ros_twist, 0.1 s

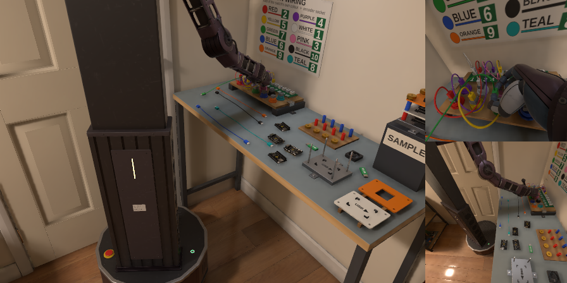R 347 -493 896, 71 29 -65, 38 -92 0, 3, tips 15 28 91, 15 49 92, 6 38 53, -9 36 47, -18 35 43. Base. Camera -1058 -228 1446, 85 -4 -53, -4 -100 1

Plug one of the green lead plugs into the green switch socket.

twist: {linear: {x: 0.000, y: 0.000, z: 0.000}, angular: {x: 0.00, y: 0.00, z: 0.00}}
gripper: {position: 0.000}
thumb: {thumb_x: 0.000, thumb_y: 0.000, thumb_z: 0.000}
index: {index_x: 0.000, index_y: 0.000, index_z: 0.000}
middle: {middle_x: 0.000, middle_y: 0.000, middle_z: 0.000}
ring: {ring_x: 0.000, ring_y: 0.000, ring_z: 0.000}
little: {little_x: 0.000, little_y: 0.000, little_z: 0.000}
cmd_vel: {linear: {x: 0.000, y: 0.000}, angular: {z: 0.00}}
